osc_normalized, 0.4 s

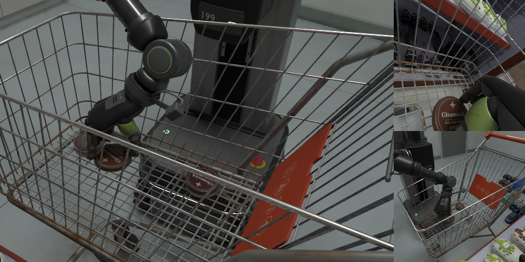R 459 -75 506, 0 1 -100, 55 -84 -1, 46, tips 16 5 113, 17 85 113, 6 50 63, -12 47 58, -25 44 53. Camera 917 255 1017, -73 -26 -63, -39 92 8

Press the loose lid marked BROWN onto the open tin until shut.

[-0.251, -0.370, 0.050, -0.001, 0.003, -0.644, 0.25, 0.000, 0.000, 0.000, 0.000, 0.000, 0.000, 0.000, 0.000, 0.000, 0.000, 0.000, 0.000, 0.000, 0.000, 0.000]
